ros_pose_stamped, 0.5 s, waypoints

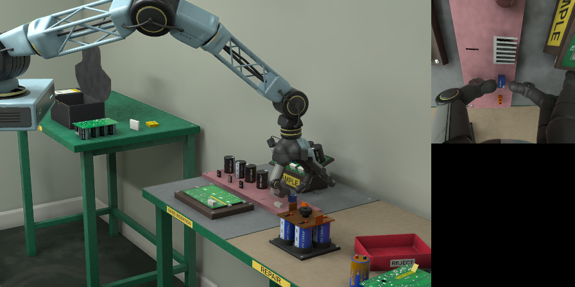R 893 -90 37, 6 3 -100, 87 48 7, 22, tips 0 -24 157, 30 123 158, 0 21 159, -30 122 159. Base. Camera 537 -2034 748, 6 96 -27, 100 -7 0
pose: {position: {x: 0.8932, y: -0.0905, z: 0.0368}, orientation: {x: 0.508, y: 0.861, z: 0.029, w: 0.019}}
gripper: {position: 0.0217}
thumb: {thumb_x: 0.0000, thumb_y: -0.0241, thumb_z: 0.1573}
index: {index_x: 0.0303, index_y: 0.1231, index_z: 0.1583}
middle: {middle_x: 0.0000, middle_y: 0.0209, middle_z: 0.1595}
ring: {ring_x: -0.0303, ring_y: 0.1225, ring_z: 0.1586}
base: {forward: 0.0000, left: 0.0000, turn_left: 0.000}

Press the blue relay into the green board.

pose: {position: {x: 0.8926, y: -0.0945, z: 0.0217}, orientation: {x: 0.508, y: 0.861, z: 0.029, w: 0.020}}
gripper: {position: 0.0219}
thumb: {thumb_x: 0.0000, thumb_y: -0.0239, thumb_z: 0.1583}
index: {index_x: 0.0303, index_y: 0.1245, index_z: 0.1570}
middle: {middle_x: 0.0000, middle_y: 0.0216, middle_z: 0.1604}
ring: {ring_x: -0.0303, ring_y: 0.1252, ring_z: 0.1567}
